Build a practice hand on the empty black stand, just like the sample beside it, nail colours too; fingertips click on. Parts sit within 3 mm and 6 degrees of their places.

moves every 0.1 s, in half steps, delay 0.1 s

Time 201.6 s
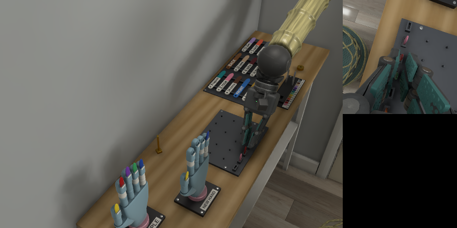C542 R553687431477590463416500554013e641603540

hold
R498500499500500500487
hold
hold
hold
R501496498
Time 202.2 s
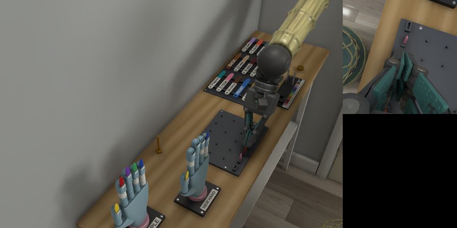C542 R552687431477590463416500554002e641603540

R500474500
R497450497e508474496
R481434481e488468485
R462426463e465462473
R450422450e451458464
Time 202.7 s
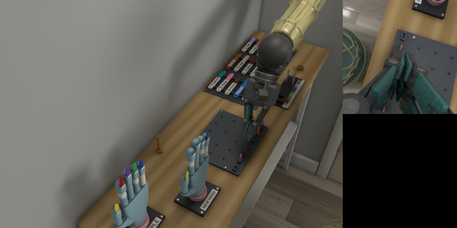C542 R550676428476590463416500554002e641598539

R447420447e446458460
R447418447e447460458
R447420447e448462454
R446420444e449462452
R446420444e450464450
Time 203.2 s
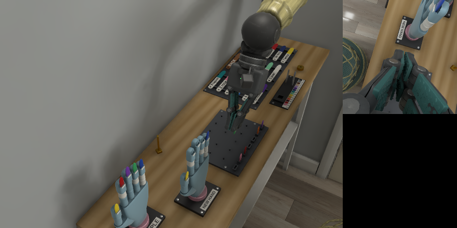C542 R536654414477590463416500554002e627586527

R445420446e452464449
R444424444e452468445
R439434440e445474440
R437454437e443480439
R448484450e452492451
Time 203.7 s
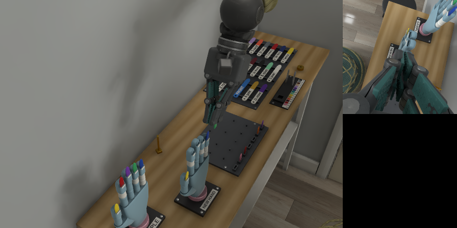C542 R520634398477590463416501554002e613577512

R465508466499502502500e467502469
R484510486
hold
hold
R502502501
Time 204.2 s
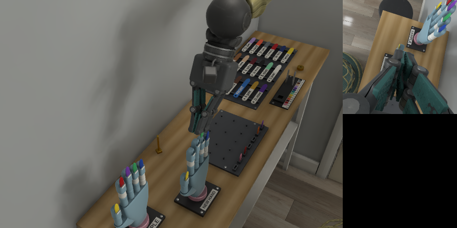C542 R514634392476590463416500554002e605577505

R504506499
R506508500
R504510499
R502510501
R500512500
